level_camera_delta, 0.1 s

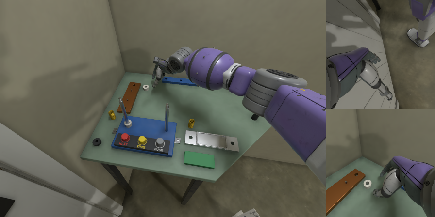R -42 458 559, -43 90 -4, -10 0 100, 28, tips 15 17 124, 15 76 126, 6 44 74, -10 40 66. L -287 904 -282, 0 76 -64, 28 -62 -74, 96, tips 15 12 123, 21 -106 124, 4 -106 125, -13 -107 122. Base. Head -16 50. Camera 1308, 0 77 64, 100 0 0

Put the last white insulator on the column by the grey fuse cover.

R490503498500500500501t500501500m500501500r500500500 L500500500 B500500500
